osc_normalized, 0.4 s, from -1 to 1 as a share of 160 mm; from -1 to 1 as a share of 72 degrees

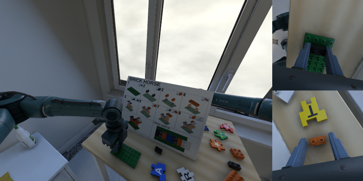R 620 -229 20, 36 35 -87, 71 -71 0, 46. L 361 97 29, -1 1 -100, 90 -43 -2, 30. Base. Camera 120 4 448, 88 4 -48, 4 -100 0

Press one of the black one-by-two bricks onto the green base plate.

[0.000, 0.000, 0.000, 0.000, 0.000, 0.000, 0.16, 0.001, 0.000, -0.066, -0.002, 0.002, 0.000, 1.00, 0.000, 0.000, 0.000]
